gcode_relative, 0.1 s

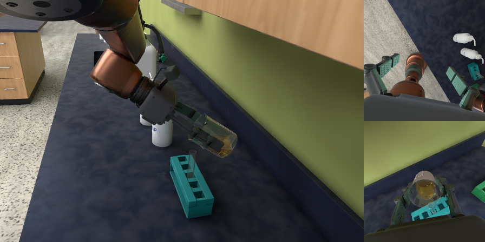R 487 -642 183, 42 -75 -51, -87 -49 0, 68. L 588 -36 417, 0 0 -100, 0 -100 0, 138. Camera -41 -828 508, 79 40 -47, 49 -87 7

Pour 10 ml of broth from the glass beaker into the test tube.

T1 G91 G1 X1.1 Y-1.8 Z-3.4 A-0.8 B-0.5 C-0.2 S58.7
